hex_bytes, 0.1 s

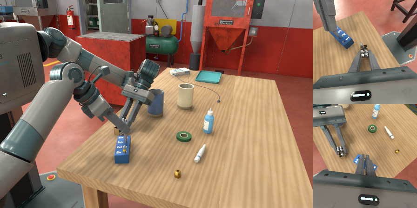R -98 407 657, 52 80 29, 49 0 -87, 6. L -123 477 780, -39 76 -52, -80 0 60, 27. Camera 499, 1 43 90, 100 -2 0

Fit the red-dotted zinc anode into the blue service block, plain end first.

7EE80581A800800800FF5800800800800800800D21
